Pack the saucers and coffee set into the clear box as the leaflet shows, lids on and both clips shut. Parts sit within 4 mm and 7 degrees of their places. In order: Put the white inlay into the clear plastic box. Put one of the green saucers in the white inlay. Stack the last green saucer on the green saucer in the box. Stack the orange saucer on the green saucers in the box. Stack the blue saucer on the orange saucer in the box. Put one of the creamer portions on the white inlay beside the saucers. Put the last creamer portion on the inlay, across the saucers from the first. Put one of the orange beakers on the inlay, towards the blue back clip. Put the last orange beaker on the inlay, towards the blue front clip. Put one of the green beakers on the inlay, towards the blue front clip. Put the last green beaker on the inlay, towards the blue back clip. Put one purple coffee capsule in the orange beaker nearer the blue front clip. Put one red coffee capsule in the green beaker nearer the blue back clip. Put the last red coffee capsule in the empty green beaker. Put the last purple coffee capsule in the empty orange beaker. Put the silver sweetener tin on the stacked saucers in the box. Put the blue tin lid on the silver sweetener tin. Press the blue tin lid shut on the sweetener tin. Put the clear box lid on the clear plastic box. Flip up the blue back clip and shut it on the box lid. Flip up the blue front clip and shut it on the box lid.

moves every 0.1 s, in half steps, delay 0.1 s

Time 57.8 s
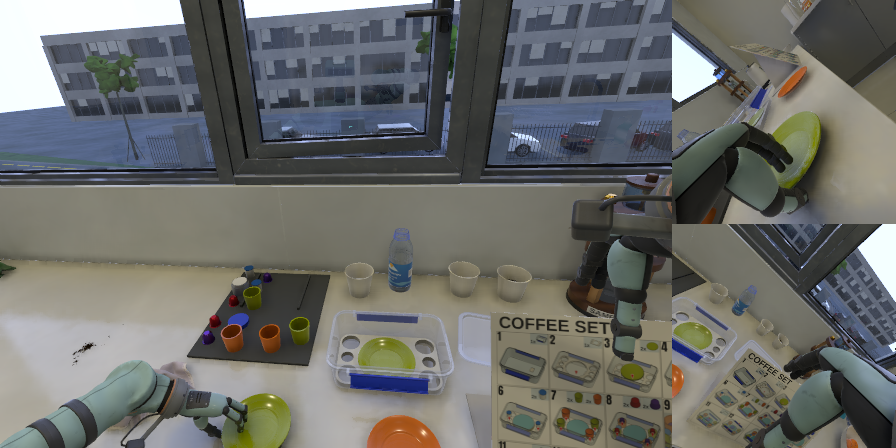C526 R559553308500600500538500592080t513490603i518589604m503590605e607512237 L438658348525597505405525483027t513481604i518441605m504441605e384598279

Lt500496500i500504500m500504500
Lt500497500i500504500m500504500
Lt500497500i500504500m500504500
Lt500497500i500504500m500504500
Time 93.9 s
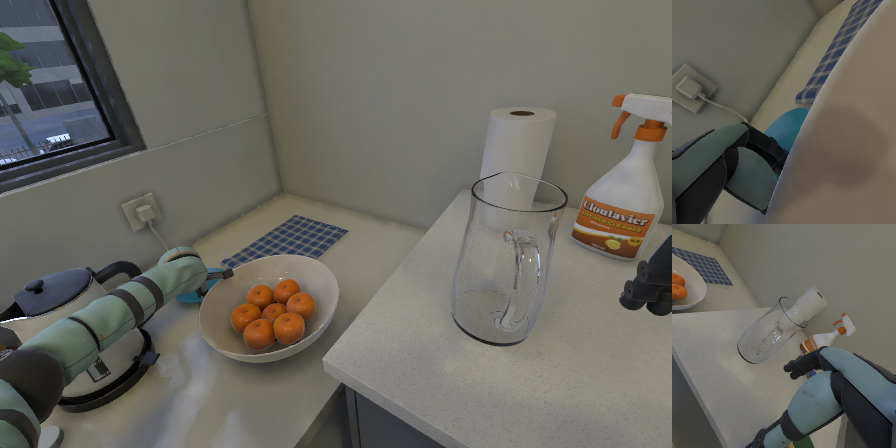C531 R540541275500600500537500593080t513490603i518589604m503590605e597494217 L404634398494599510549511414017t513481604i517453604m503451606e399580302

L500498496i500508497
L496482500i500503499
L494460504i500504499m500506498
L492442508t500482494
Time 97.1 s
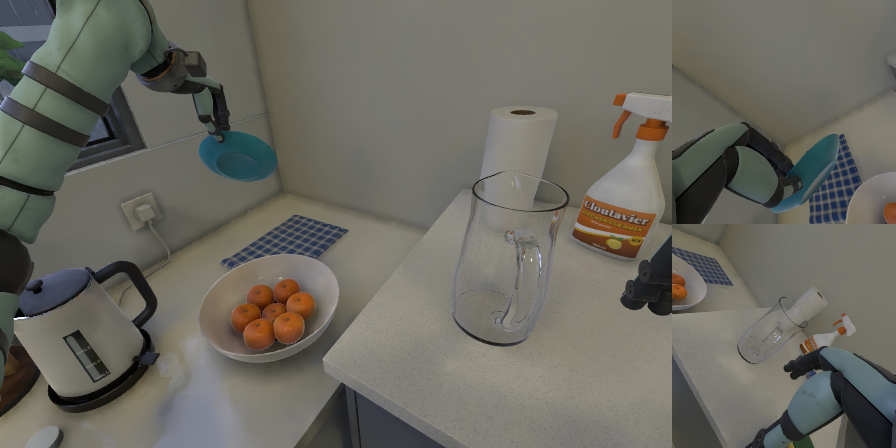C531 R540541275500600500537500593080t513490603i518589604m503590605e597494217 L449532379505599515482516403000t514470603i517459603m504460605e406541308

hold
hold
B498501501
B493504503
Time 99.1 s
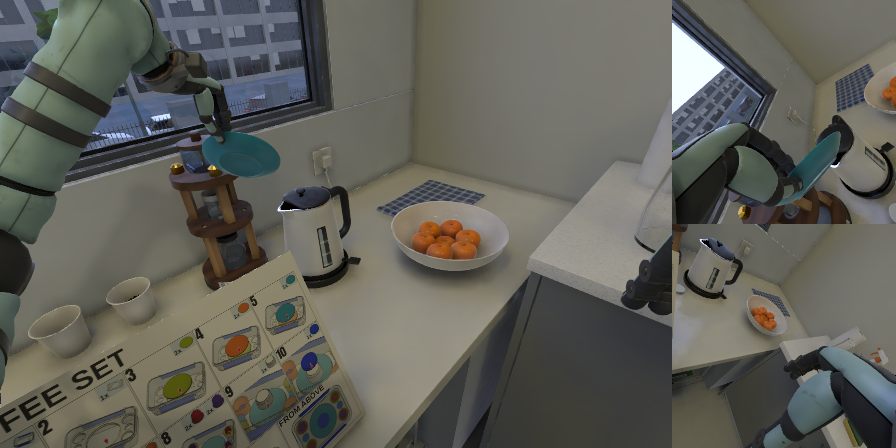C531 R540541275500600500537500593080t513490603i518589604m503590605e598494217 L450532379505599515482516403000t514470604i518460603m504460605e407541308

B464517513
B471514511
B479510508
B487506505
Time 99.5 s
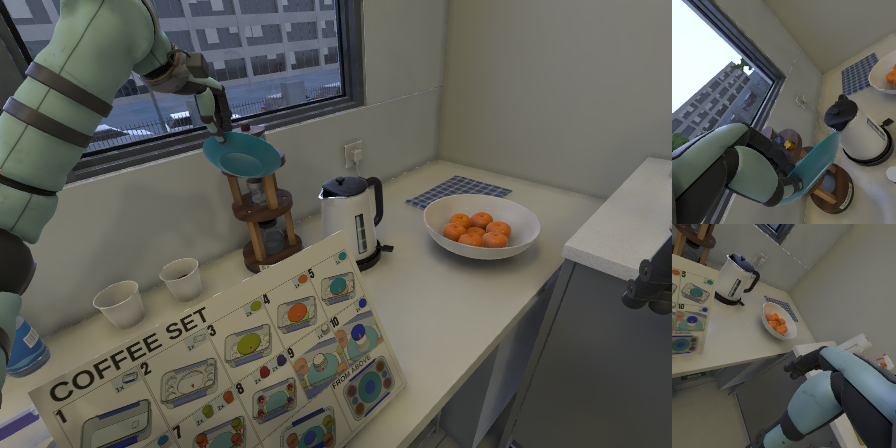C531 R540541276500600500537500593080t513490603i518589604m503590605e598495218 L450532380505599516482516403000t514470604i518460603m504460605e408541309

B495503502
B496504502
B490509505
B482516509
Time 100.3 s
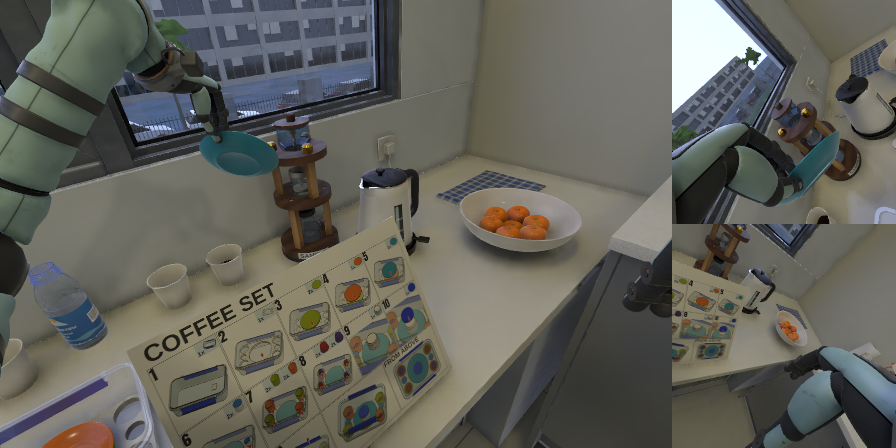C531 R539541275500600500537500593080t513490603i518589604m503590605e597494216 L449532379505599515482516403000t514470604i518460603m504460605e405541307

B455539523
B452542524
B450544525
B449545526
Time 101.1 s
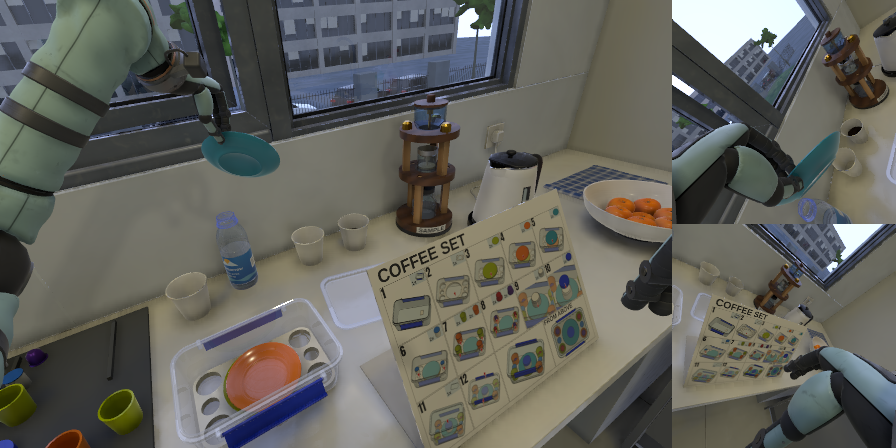C531 R540541275500600500537500593080t513490603i518589604m503590605e598494217 L450532379505599515482516403000t515470604i518460603m504460605e407541308

B459535520
B465531518
B470527515
B476521512
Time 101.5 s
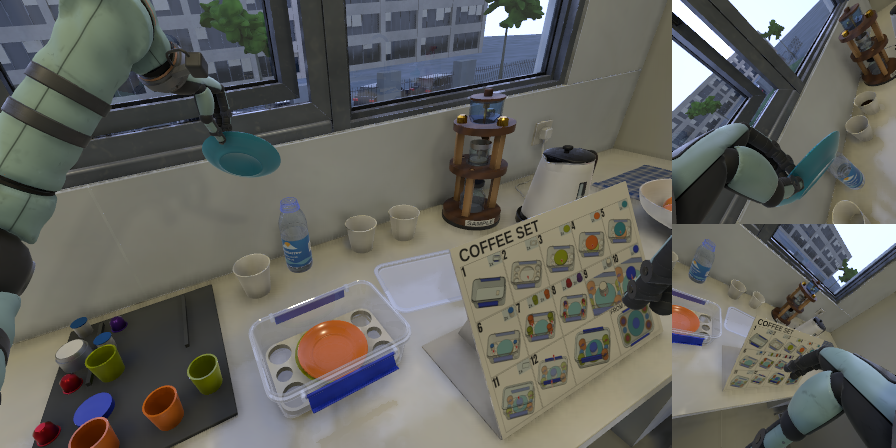C531 R540541275500600500537500593080t513490603i518589604m503590605e598495217 L450532380505599515482516403000t515470604i518460603m504460605e407541309

B483515509
B491509505
hold
hold
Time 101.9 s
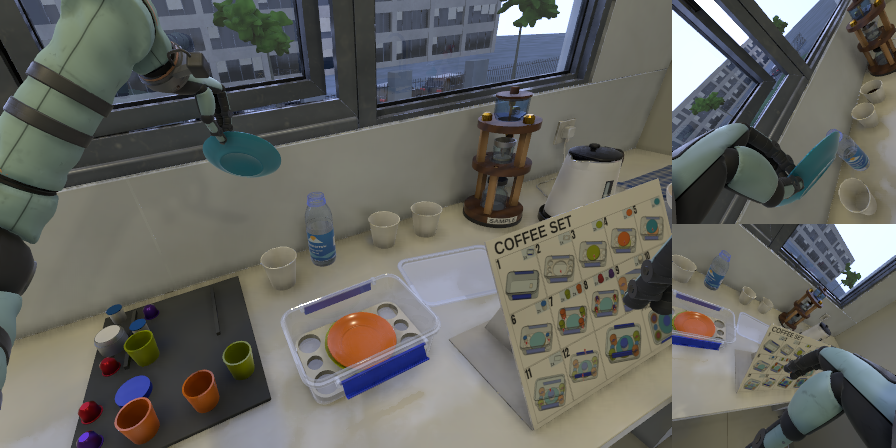C531 R541541276500600500537500593080t513490603i518589604m503590605e599495217 L450532380505599515482516403000t515470604i518460603m504460605e408541309

hold
hold
hold
hold
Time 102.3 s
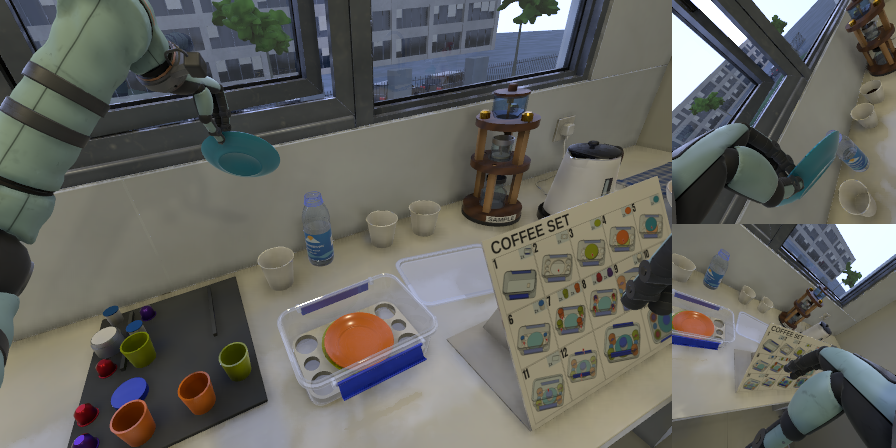C531 R540541275500600500537500593080t513490603i518589604m503590605e597494217 L449532379505599515482516403000t515470604i518460603m504460605e406541308

hold
hold
hold
hold
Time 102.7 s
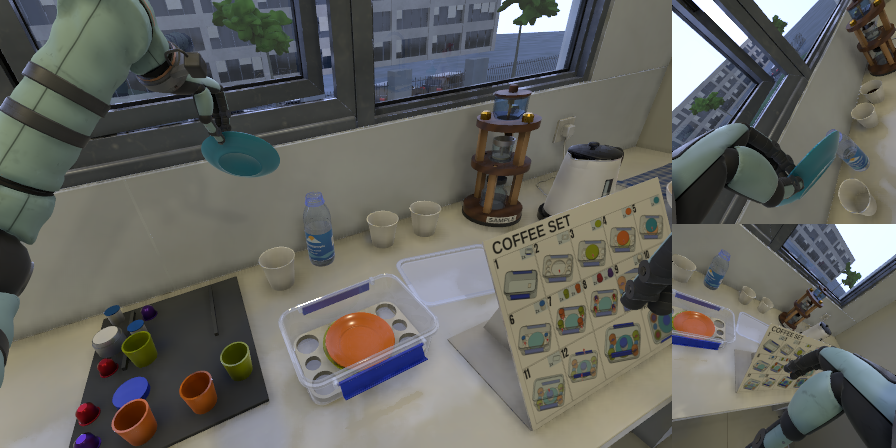C531 R540541275500600500537500593080t513490603i518589604m503590605e597494217 L449532379505599515482516403000t515470604i518460603m504460605e406541308

L516512487500506500500
L533530479502514500500
L549546472502520500500
L559556468502524500500
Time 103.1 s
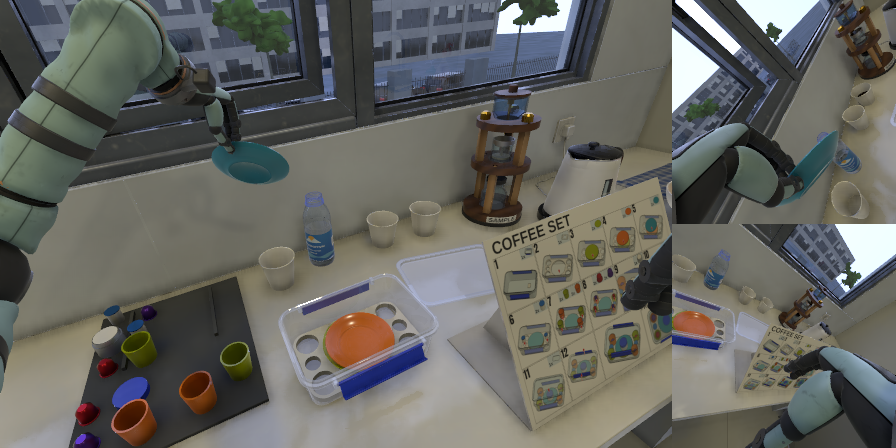C531 R540541275500600500537500593080t513490603i518589604m503590605e597494217 L456539376506599516474517405000t515470604i518460603m504460605e404545308

L565562466502526498500
L565564464502526498500
L565564464502528500500
L565562464500528500500
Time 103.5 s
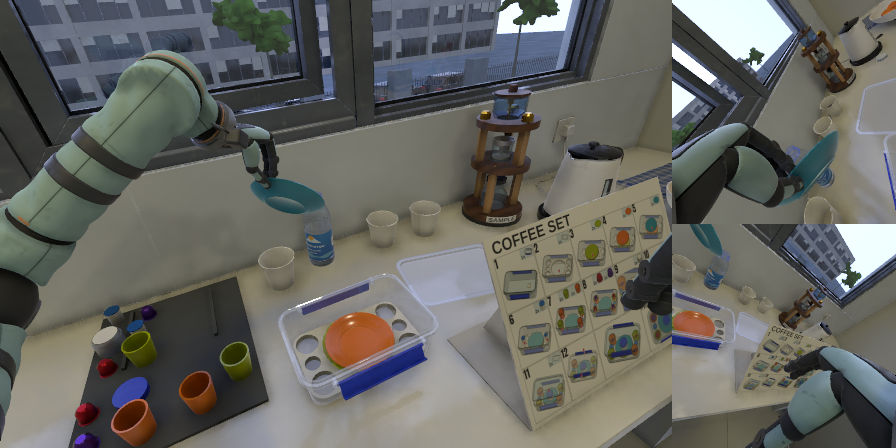C531 R540541275500600500537500593080t513490603i518589604m503590605e597494217 L470554370509598516455519412000t515470604i518461603m504460605e403554308

L565562464500526498500
L565562466502526498500
L563562466502526500500
L563562466502526500500e528556509
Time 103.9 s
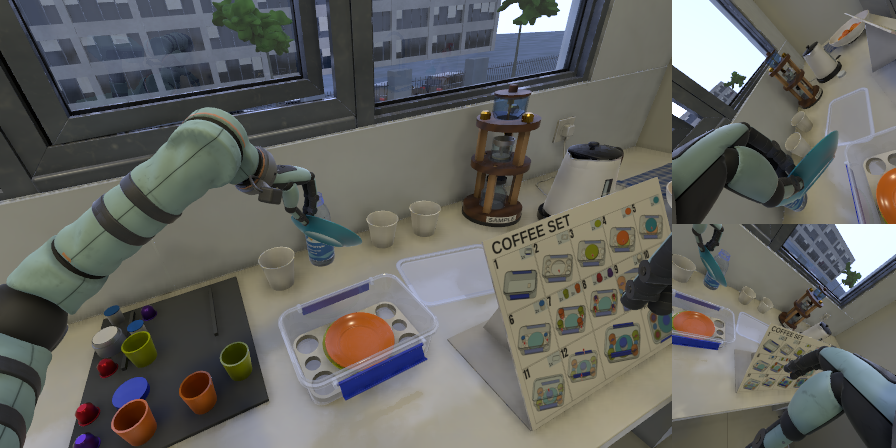C531 R540541275500600500537500593080t513490603i518589604m503590605e597494217 L485569363512598515439519423000t515470604i518461603m504460605e406563309

L563562466502526498500
L561560466502526498500
L549548472500522500500
L535532479500514500500
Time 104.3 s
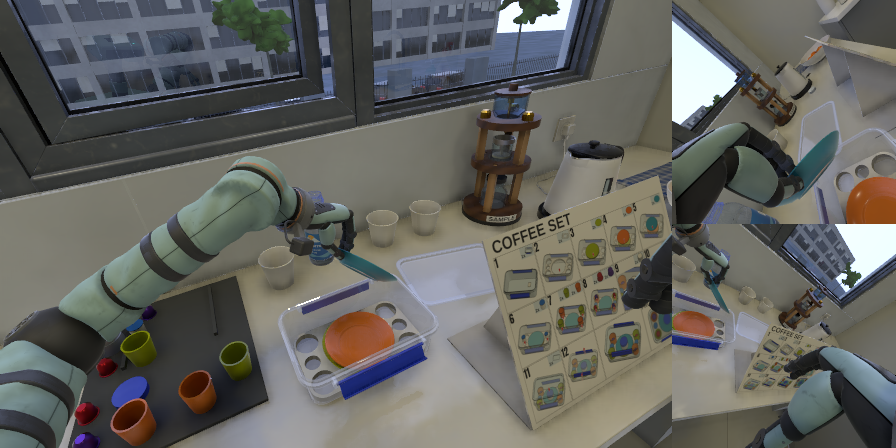C531 R540541275500600500537500593080t513490603i518589604m503590605e597494217 L498582357515598513426520436000t515470604i518461603m504460605e411574310

L518514487500508500500
hold
L500496498500500498500
hold
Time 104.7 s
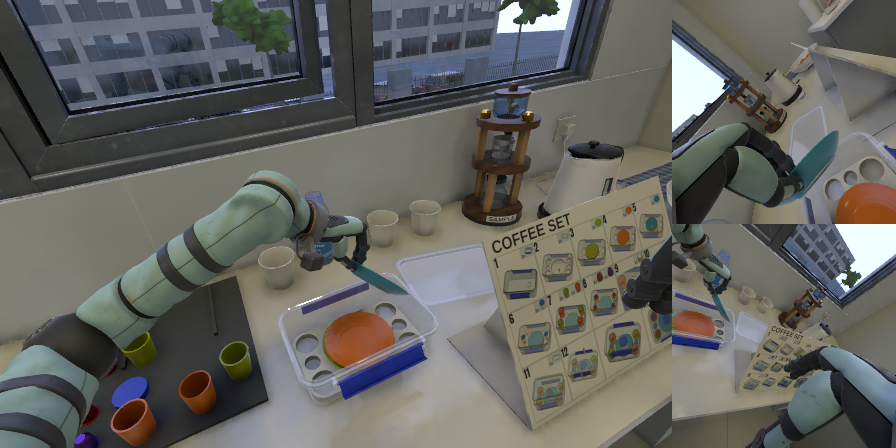C531 R540541275500600500537500593080t513490603i518589604m503590605e597494217 L500584356516598513424521439000t515470604i518461603m504460605e413575310

hold
hold
Lt501487496
hold
L498496498
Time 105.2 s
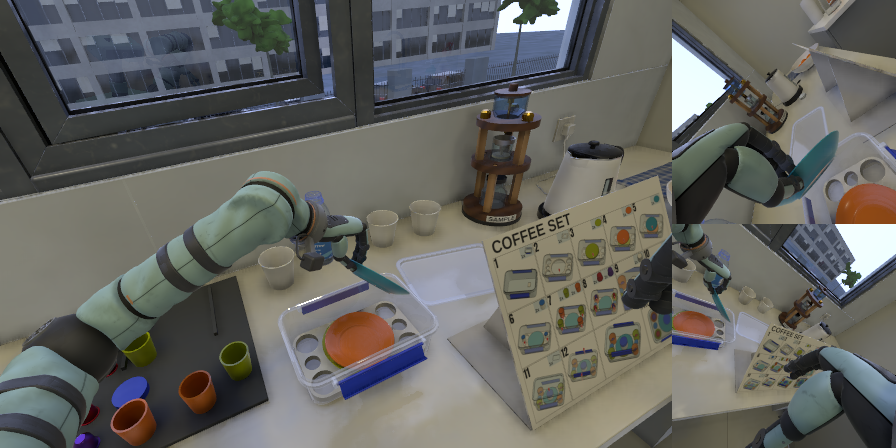C531 R540541275500600500537500593080t513490603i518589604m503590605e597494217 L500584356516598513424521439000t514471604i518461603m504460605e413575310

hold
hold
hold
L488516490t501489497i499508496m500505498
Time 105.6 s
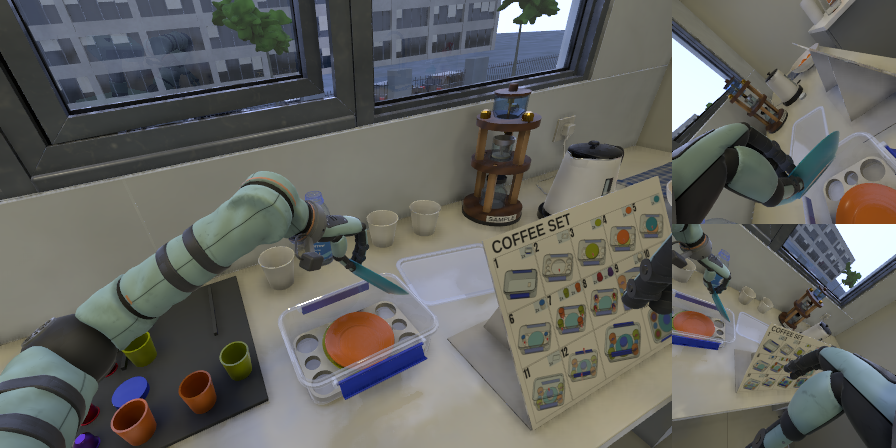C531 R540541275500600500537500593080t513490603i518589604m503590605e597494217 L500584356516598513424521439000t514471604i518461603m504460605e412575310

L477540483t501491497i499506497m500504498
L482564489t501492497i498504498m500503498
L492576494t501493498i497502499m500503498
L494570494t501494499m500502499
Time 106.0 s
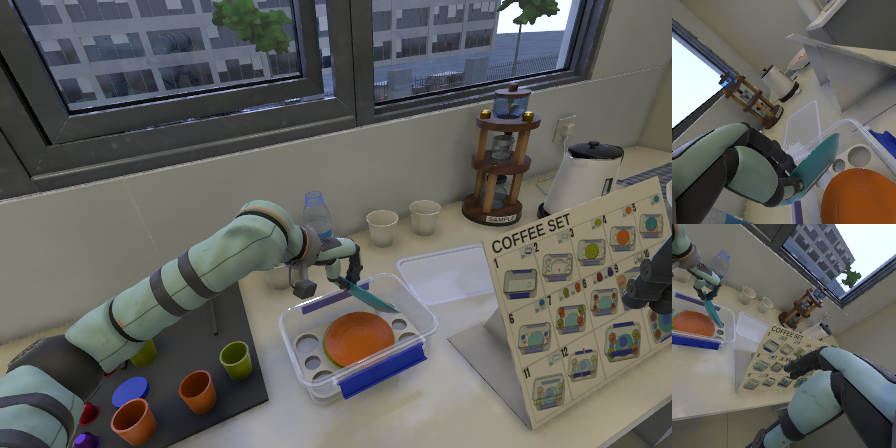C531 R540541275500600500537500593080t513490603i518589604m503590605e597494217 L497598354516598513424521439000t514471604i517459603m503460605e408583305

L492556490502500502500t500496499e495540478
L483544485m500501500
L475538479
L473540479t500496499
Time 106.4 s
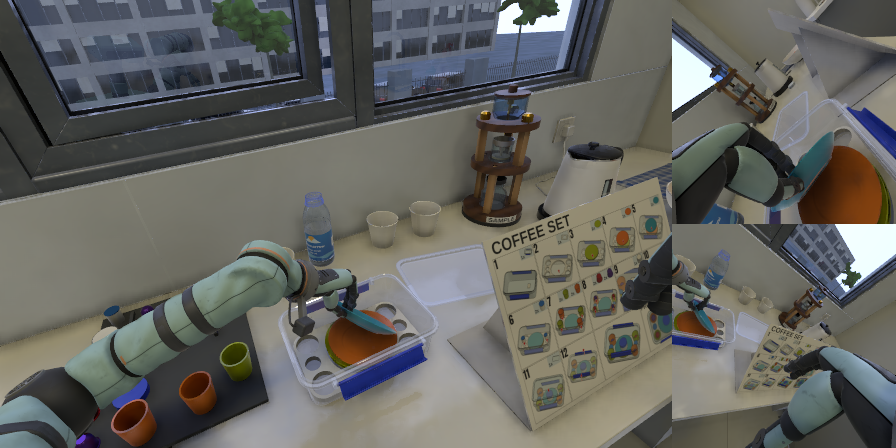C531 R540541275500600500537500593080t513490603i518589604m503590605e597494217 L493609351516598514424521439000t514472604i517460603m503460605e404590300

L477544481i500502499
L479546485t500494499i500504499m500502499
L481546487
L484542489i500503499
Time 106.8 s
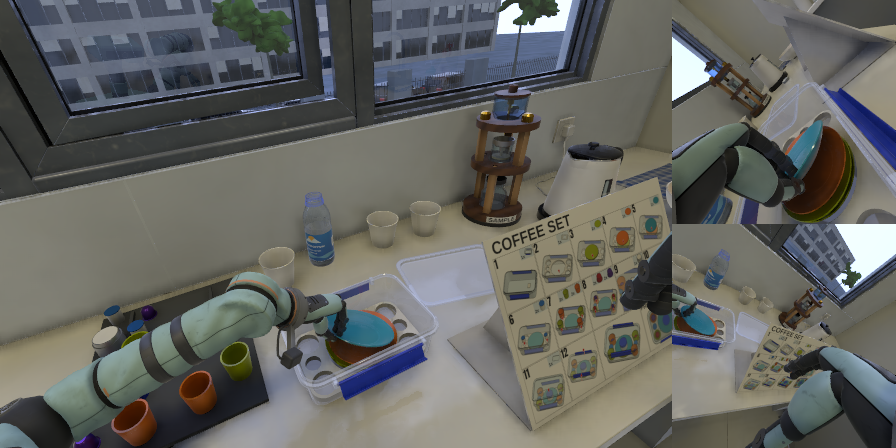C531 R540541275500600500537500593080t513490603i518589604m503590605e597494217 L488620348516598514424521439001t514474605i517461603m503460606e399594294

L486536491i500502499
L492522494
hold
hold
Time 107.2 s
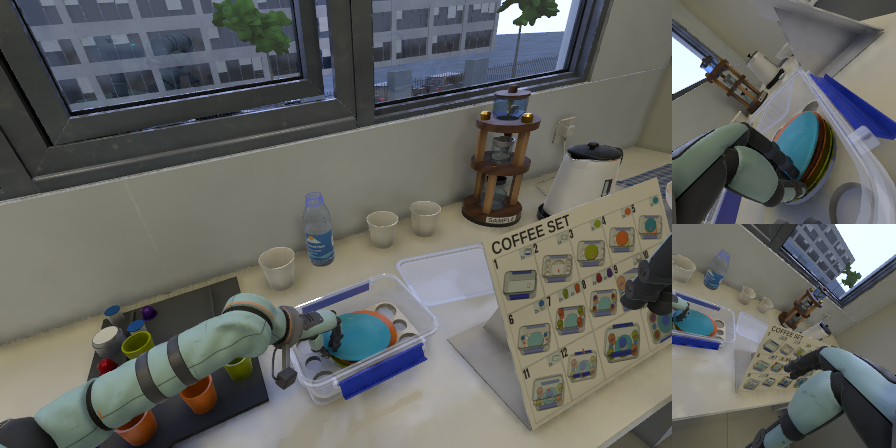C531 R540541275500600500537500593080t513490603i518589604m503590605e597494217 L486625347516598514424521439004t514476606i517461603m503459606e398597291

hold
Lt500495499i500501500m500501500
Lt500499500i500499500m500500501
Lt500501500m500499500
Lt500501500i500498500m500498500
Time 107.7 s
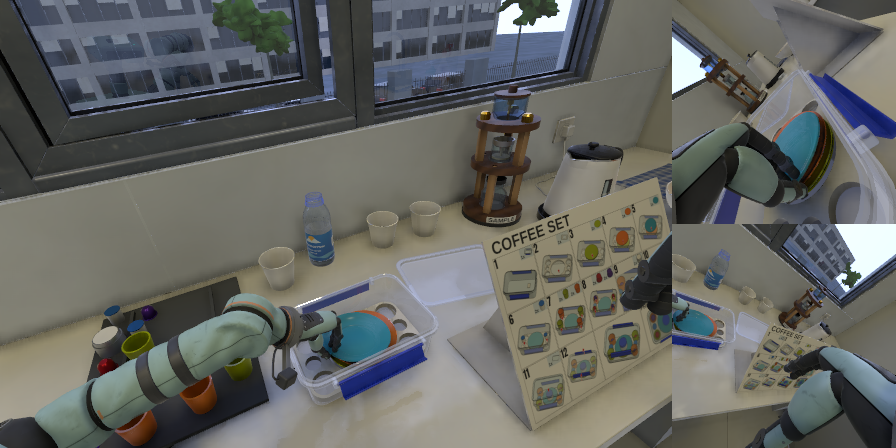C531 R540541275500600500537500593080t513490603i518589604m503590605e597494217 L486625347516598514424521439006t514478606i517460603m503458606e398597291

L500496498t500502499i500497500m500497499
Lt500503499i500496500m500497499
Lt500506499i500489501m500488500
Lt499507499i500485502m500486500
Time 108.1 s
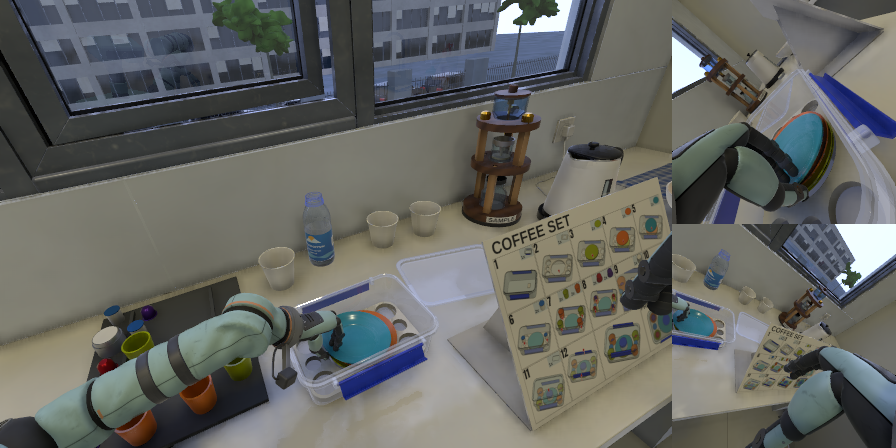C531 R540541275500600500537500593080t513490603i518589604m503590605e597494217 L486625347516598514424521439014t514481605i517455603m503453605e398597291

Lt499504499i500486502m501487500
Lt499499500
Lt500497500
Lt500497500i500498500
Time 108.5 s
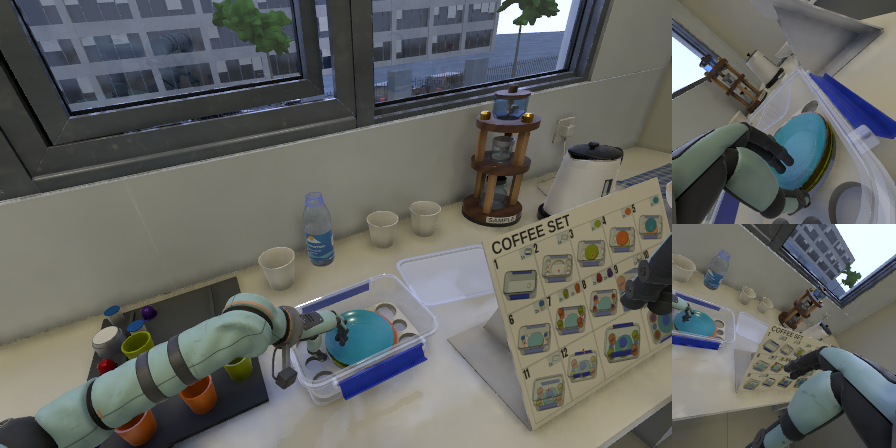C531 R540541275500600500537500593080t513490603i518589604m503590605e597494217 L486625347516598514424521439029t513483605i517442605m503441605e398597291

L496488494t500498500
L490474490
L488454490
L492432492
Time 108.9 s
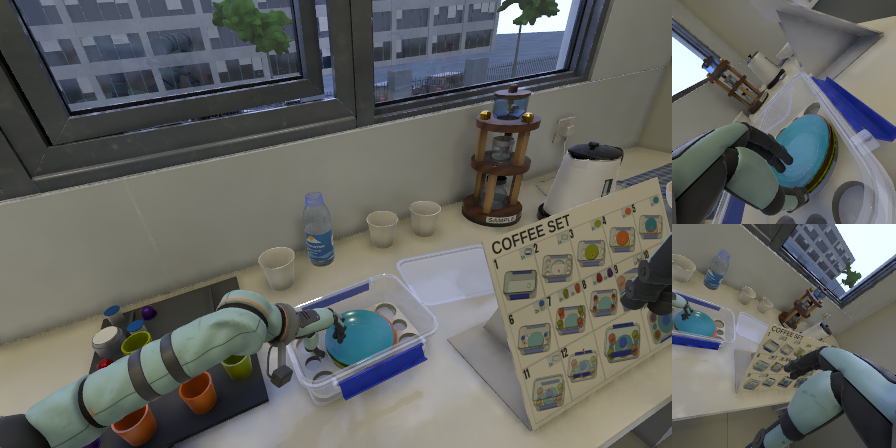C531 R540541275500600500537500593080t513490603i518589604m503590605e597494217 L485620345516598514424521439028t513481605i517441605m503440605e395593291

L489432514
L482456549
L478478561
L482490553
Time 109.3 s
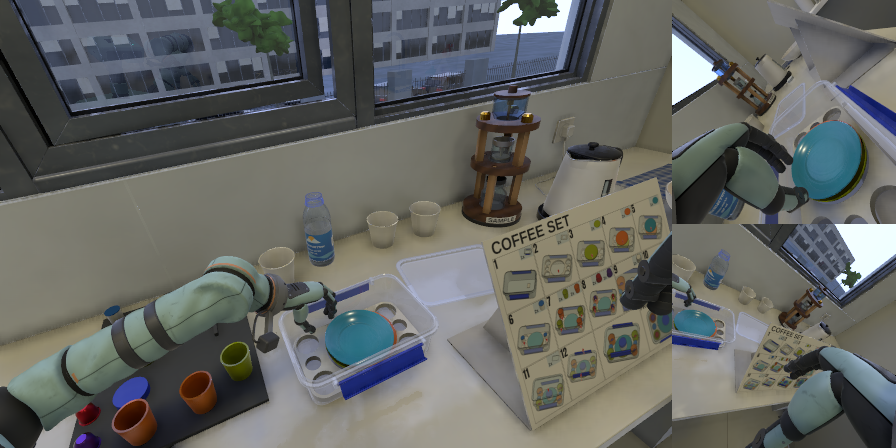C531 R540541275500600500537500593080t513490603i518589604m503590605e597494217 L481611354516598513424521439028t513481605i517441605m504440605e395586295

L487496532
L494496510
hold
hold
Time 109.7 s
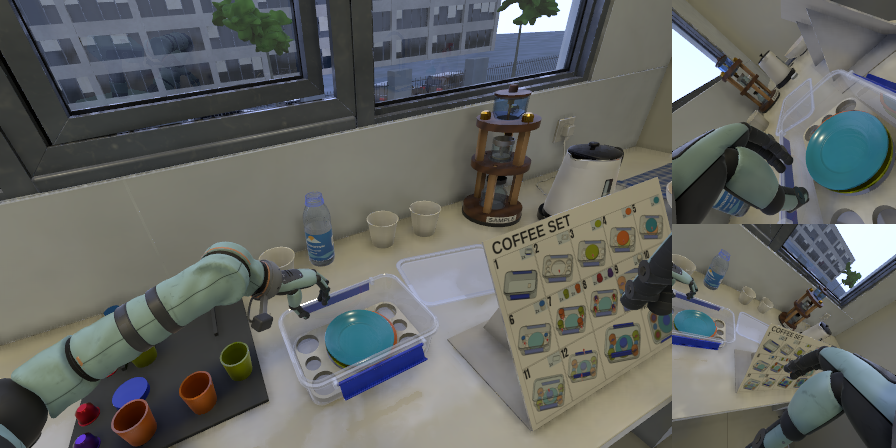C531 R540541275500600500537500593080t513490603i518589604m503590605e597494217 L479610358516598513424521439028t513481605i517441605m504440605e395585296

L502496498
L506496500498494500500t500505500i500494500m500494500
L514496499498486500500t500511500i500489500m500489500e518514507
L526498499496478500500t500516500i500484500m500484500
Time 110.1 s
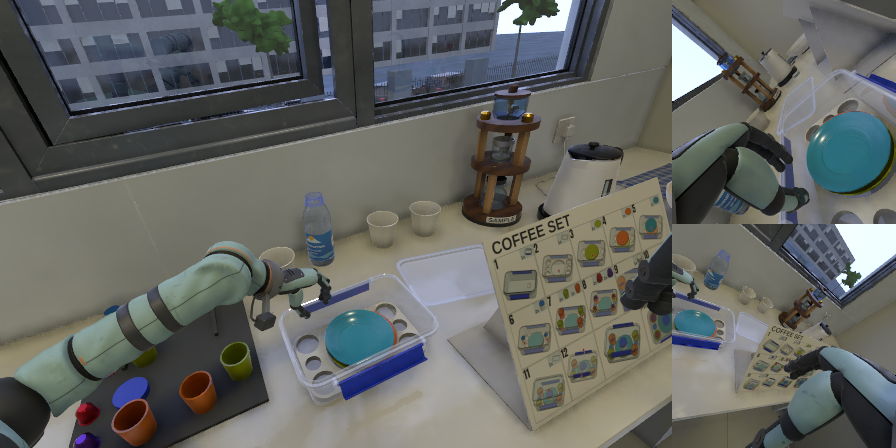C531 R540541275500600500537500593080t513490603i518589604m503590605e597494217 L480610358515598513427520435038t513485605i517435605m503435605e397586297

L534498501496470502500t500515500i500486500m500486500
L538496501496466502500
L538496501494464502500
L538496503494464502500
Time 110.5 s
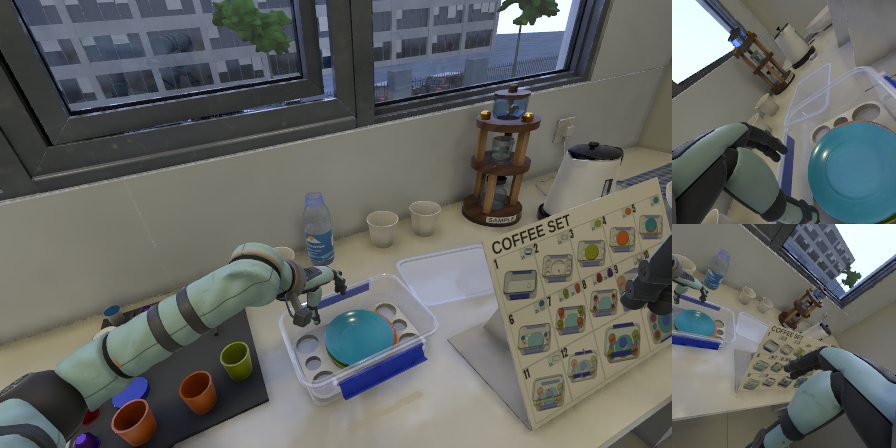C531 R540541275500600500537500593080t513490603i518589604m503590605e597494217 L488611359511599512445516418066t513500605i517422605m503422605e406589302

L538496503496464502500
L538496501496466502500
L538496501494466500500
L538496503494464500500
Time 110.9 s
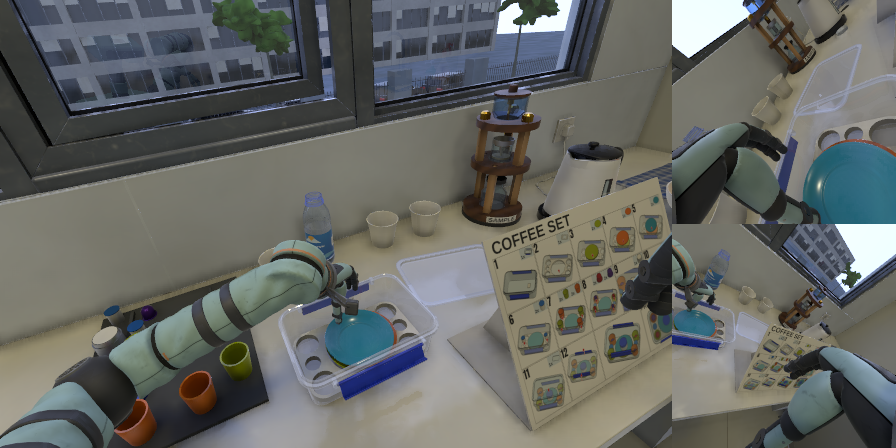C531 R540541275500600500537500593080t513490603i518589604m503590605e597494217 L496611360507599510469512406067t513501605i517422605m503421605e419591307

L538496503496464502500
L538496501496464502500
L538496501494464502500
L536496503494464502500
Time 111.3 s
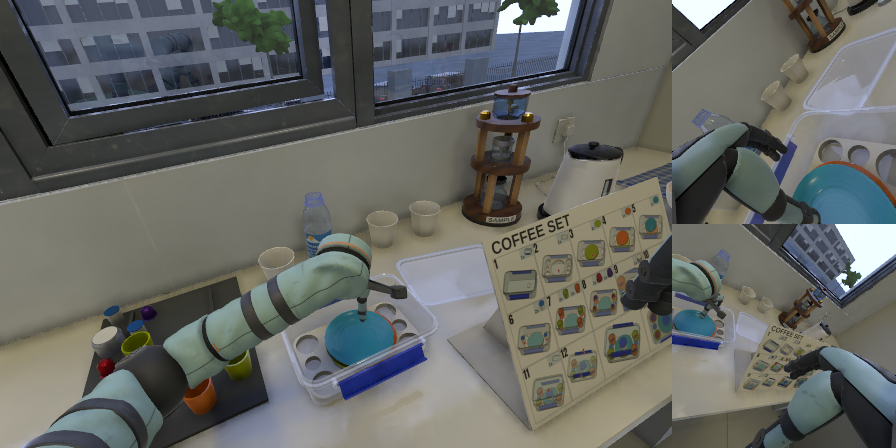C531 R540541275500600500537500593080t513490603i518589604m503590605e597494217 L504610362503600507496507400067t513501605i517422605m503421605e435591310

L536496503496466502500
L536496501496466502500
L536496501496464502500
L532496501496468502500
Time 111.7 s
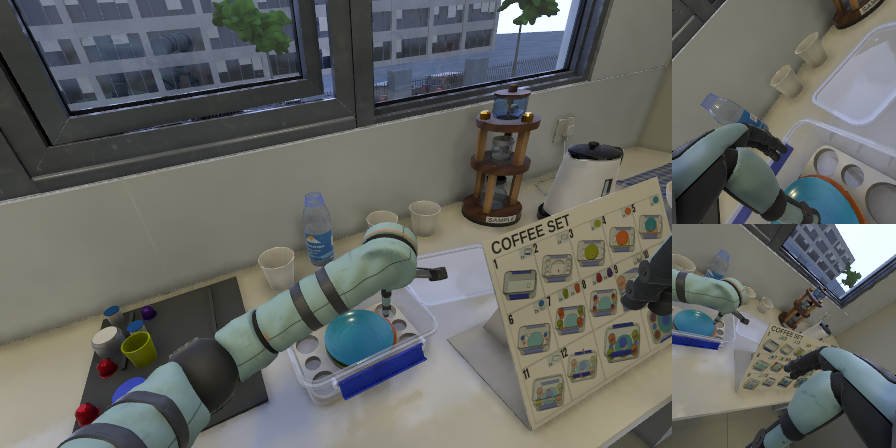C531 R540541275500600500537500593080t513490603i518589604m503590605e597494217 L512610363500600503523503403067t513501605i517422605m503421605e452590311

L524498499498476500500
L514498499498486500500
hold
hold
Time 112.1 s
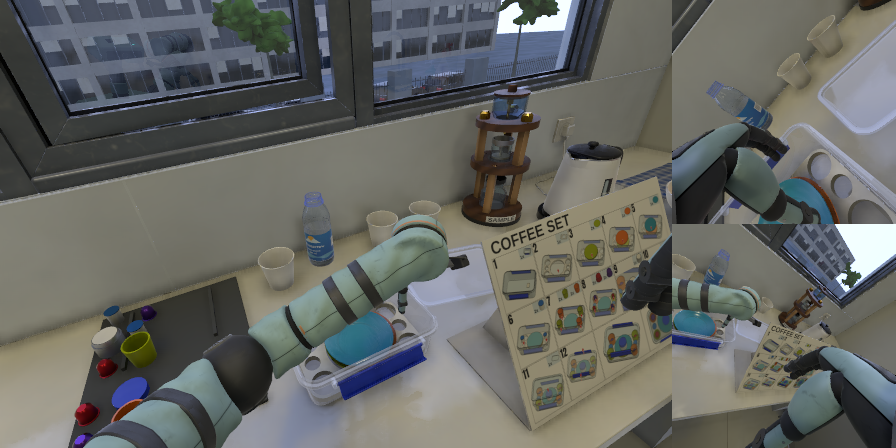C531 R540541275500600500537500593080t513490603i518589604m503590605e596494217 L516611363499600501535501406067t513501605i517421605m503421605e459589310

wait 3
L498496498
hold
hold
L496522496
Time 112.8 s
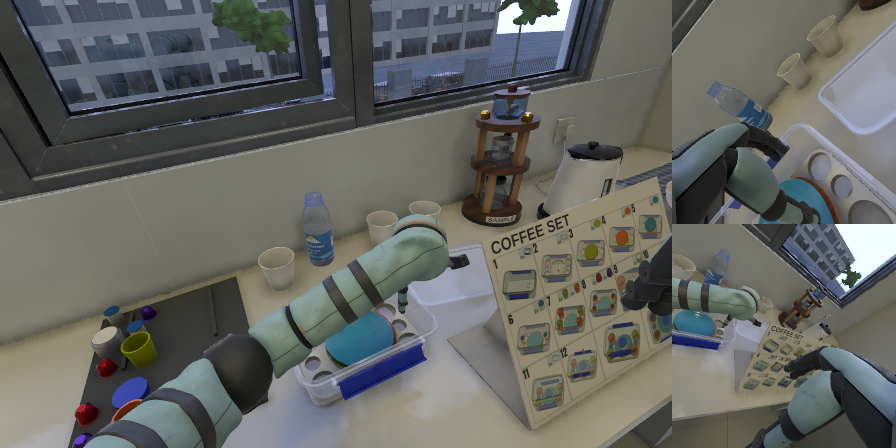C531 R540541275500600500537500593080t513490603i518589604m503590605e597494217 L516611363499600501534501406067t513501605i517421605m503421605e459589310

L496548496502498500500
L496566498
L498574498e490516494
L498562496
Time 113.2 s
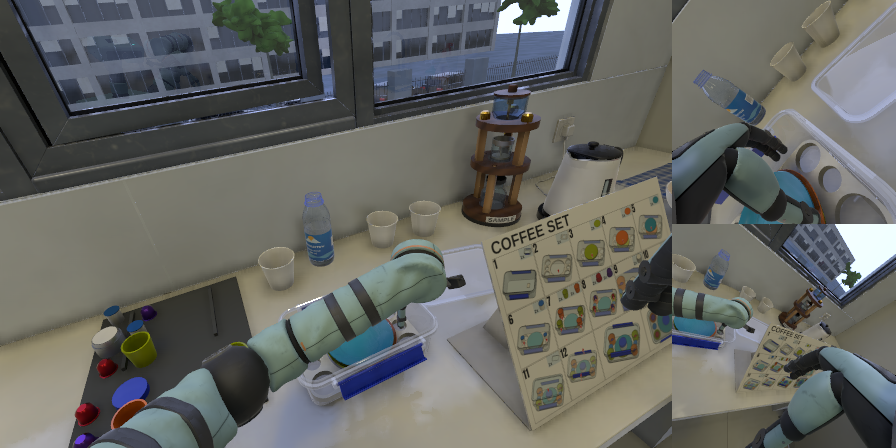C531 R540541275500600500537500593080t513490603i518589604m503590605e597494217 L515625363499600502535502406067t513501605i517422605m503421605e457593308

L498542498
L498518498
L498502496
L494496494
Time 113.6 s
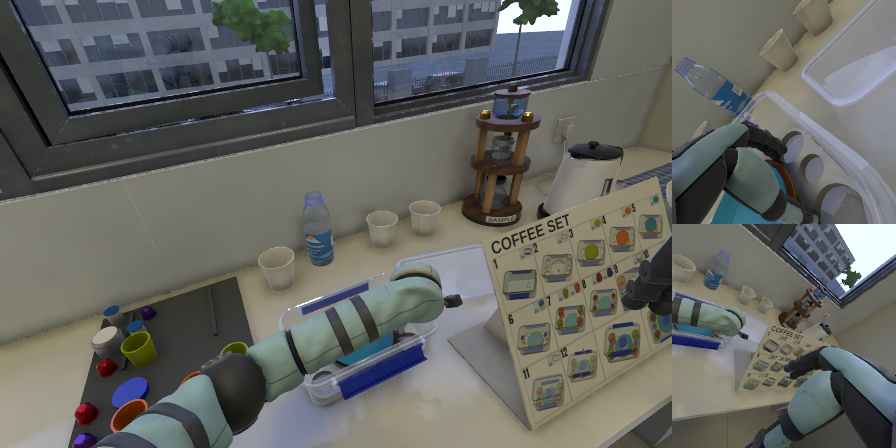C531 R540541275500600500537500593080t513490603i518589604m503590605e597494217 L515631363499600502535502406067t513501605i517421605m503421605e456595307

L490496494
L488496494
L488496494
hold
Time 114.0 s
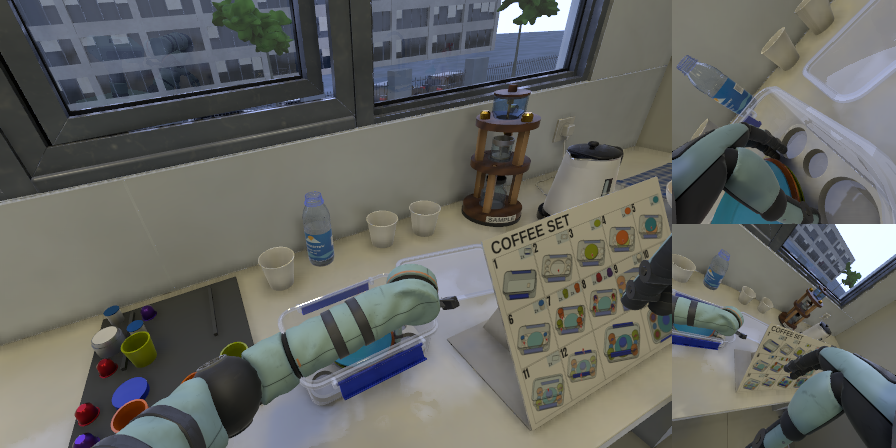C531 R540541275500600500537500593080t513490603i518589604m503590605e597494217 L513631362499600502535502406067t513501605i517422605m504421605e454596307

L498496496t500499500
hold
hold
L502486500500502500500
L506472502
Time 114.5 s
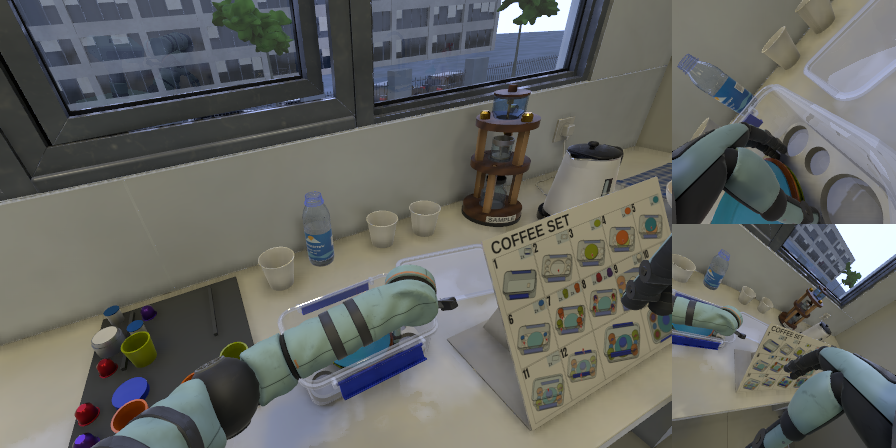C531 R540541275500600500537500593080t513490603i518589604m503590605e597494217 L513631362499600502535502406066t513500605i517422605m504421605e454596307

L504450500
L498434496
L477430487e488488508
L455432478
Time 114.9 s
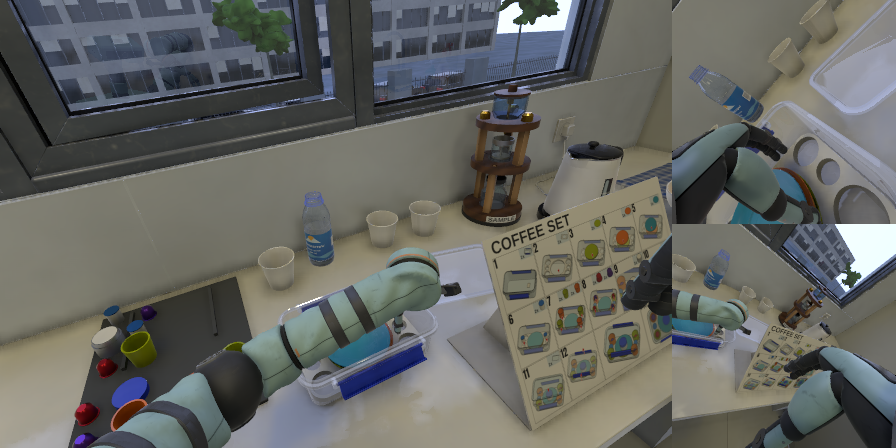C531 R540541275500600500537500593080t513490603i518589604m503590605e596494217 L513619362499600502534502406066t513500605i517422605m504421605e454593309

L435446470
L423460467
L421464465e444520494
L425466467e409464525
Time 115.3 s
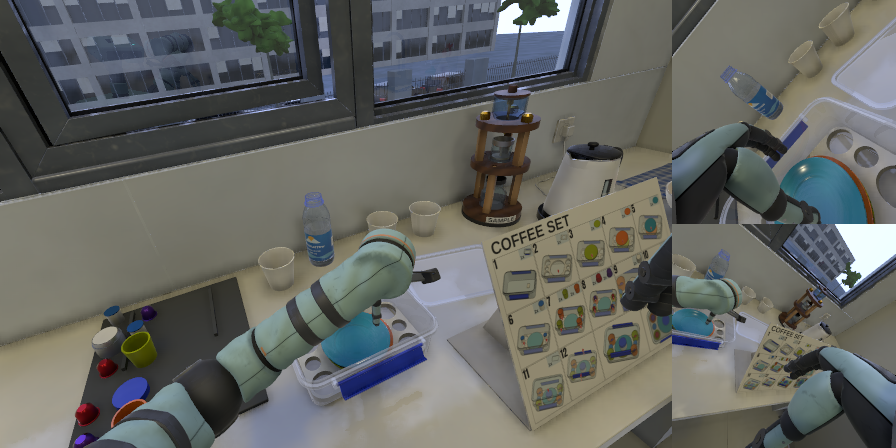C531 R540541275500600500537500593080t513490603i518589604m503590605e597494217 L499609355500600502534502406066t513500605i517421605m504421605e443598307

L439474470e405432536
L453482478e431440523
L473488487e466468509
Le492490502
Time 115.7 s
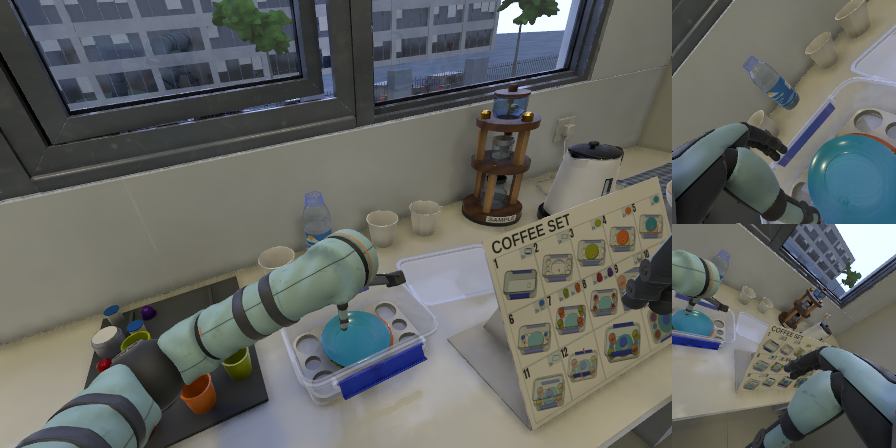C531 R540541275500600500537500593080t513490603i518589604m503590605e597494217 L488604350499600503534503406066t513500605i517421605m504421605e427587311

hold
hold
hold
hold
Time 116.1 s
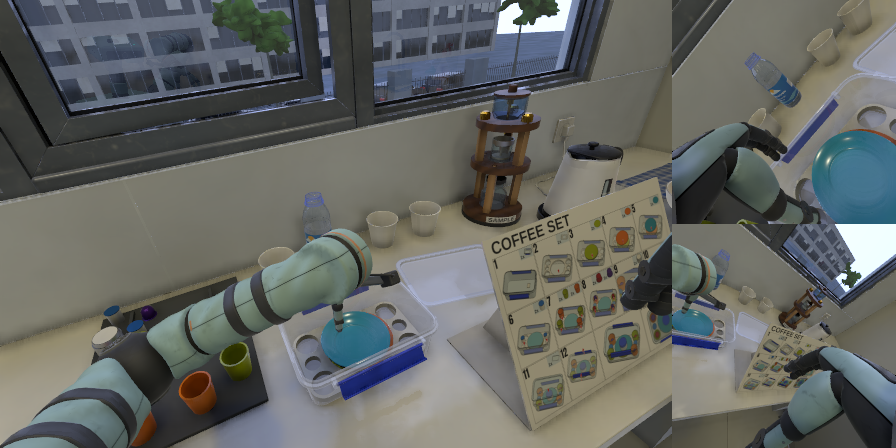C531 R540541275500600500537500593080t513490603i518589604m503590605e597494217 L487604350499600502534502406066t513500605i517421605m504421605e427586311

hold
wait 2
L484508497500504500500e488518490
L468522499498506498500e471528481
L464526501498506498500e463522481
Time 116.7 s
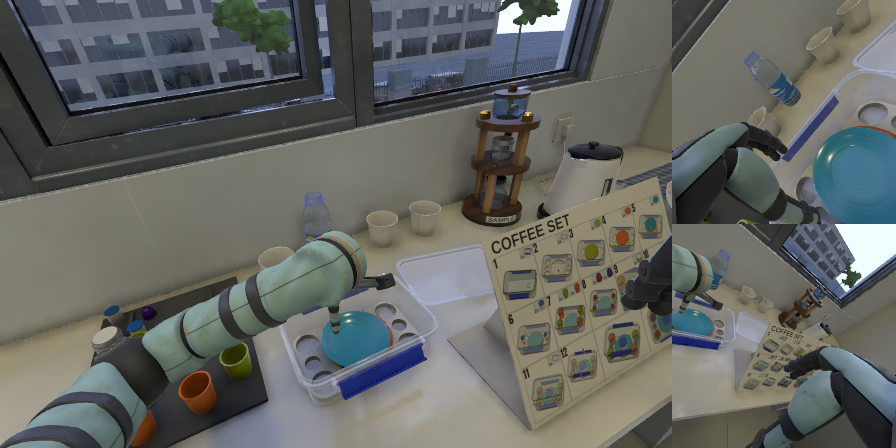C531 R540541275500600500537500593080t513490603i518589604m503590605e597494217 L484607350500600501532501405066t513500605i517421605m504421605e423589309

L468520501500506500500e465508485
L482510499e480502493
L494502498
L500498498
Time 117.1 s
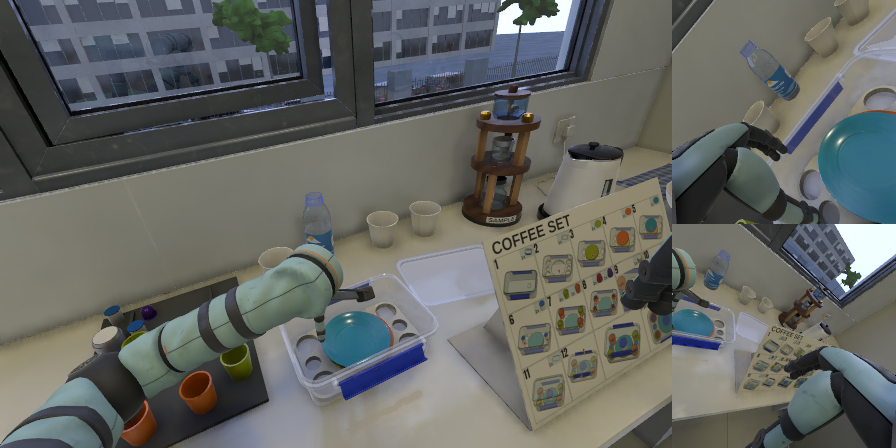C531 R540541275500600500537500593080t513490603i518589604m503590605e597494217 L480610350500600501530501404066t513500605i517421605m504421605e418590307

hold
hold
hold
Le494480508
L502496496e483442519
